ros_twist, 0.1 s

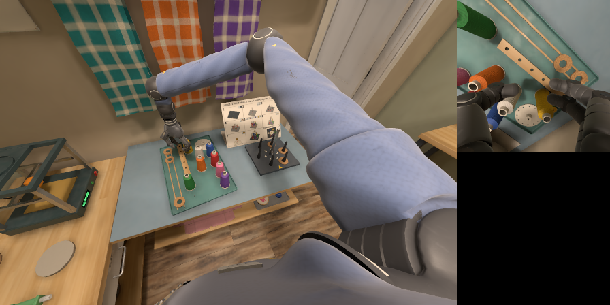R 813 47 134, -1 -1 -100, 73 68 -1, 50, tips 0 -37 161, 15 36 163, -15 36 163. Base. Camera 134 -28 764, 65 -21 -73, -31 -95 0

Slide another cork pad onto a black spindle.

twist: {linear: {x: 0.095, y: 0.196, z: -0.084}, angular: {x: -0.03, y: 0.01, z: -0.50}}
gripper: {position: 0.050}
thumb: {thumb_x: 0.000, thumb_y: 0.000, thumb_z: 0.000}
index: {index_x: 0.000, index_y: 0.000, index_z: 0.000}
middle: {middle_x: 0.000, middle_y: 0.000, middle_z: 0.000}
cmd_vel: {linear: {x: 0.000, y: 0.000}, angular: {z: 0.00}}
